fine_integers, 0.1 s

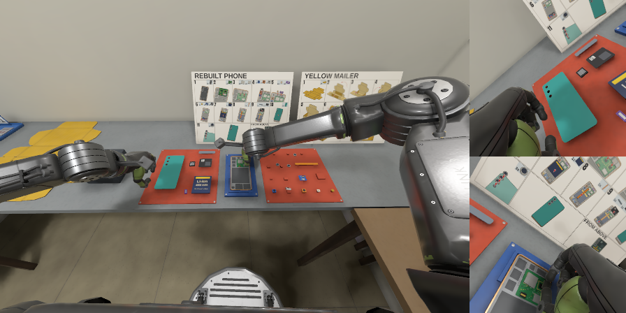R 527 -33 18, 2 0 -100, 100 -3 2, 3, tips 17 33 106, 18 58 107, 6 44 69, -10 41 62, -21 40 56. L 402 290 62, 0 0 -100, -100 -4 0, 13, tips 17 -27 107, 17 -67 108, 6 -43 74, -10 -40 66, -21 -39 60. Base. Camera 102 4 487, 69 2 -73, 3 -100 0
52670,-3287,1783,22480,21712,207,271,1748,3319,10627,1839,5787,10744,642,4392,6942,-989,4127,6178,-2109,4027,5556,40245,28988,6210,22681,-21732,38,1347,1734,-2688,10652,1744,-6735,10789,639,-4335,7394,-976,-3979,6648,-2103,-3878,5965,0,0,0

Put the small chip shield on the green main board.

52846,-3026,1225,21829,22390,164,150,1714,3366,10590,1850,5576,10684,637,4408,6944,-997,4123,6156,-2107,4033,5487,40262,28990,6205,22682,-21730,27,1380,1730,-2680,10652,1811,-6693,10773,639,-4337,7406,-979,-3985,6645,-2078,-3870,5971,0,3,-1
